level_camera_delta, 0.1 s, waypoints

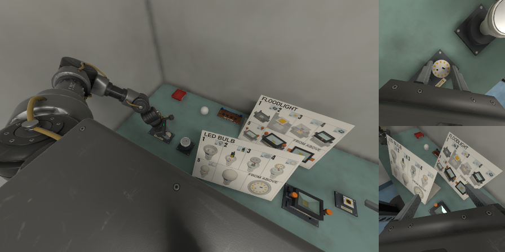R 532 379 33, -26 65 71, 83 -23 51, 110. L -139 711 394, 28 96 2, 7 0 -100, 44. Base. Head 29 57. Camera 752, 0 84 54, 100 0 0

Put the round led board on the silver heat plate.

R500500500 L540448479500454500497 E497497
